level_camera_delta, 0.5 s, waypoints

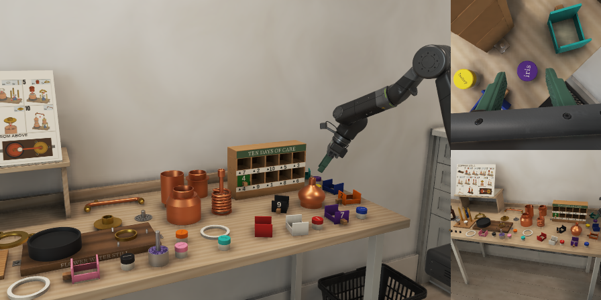R 384 431 1526, -48 87 13, 27 0 96, 52. Base. Camera 506, 0 23 97, 100 0 0

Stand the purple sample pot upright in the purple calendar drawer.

R494519503500499500500 B500500500
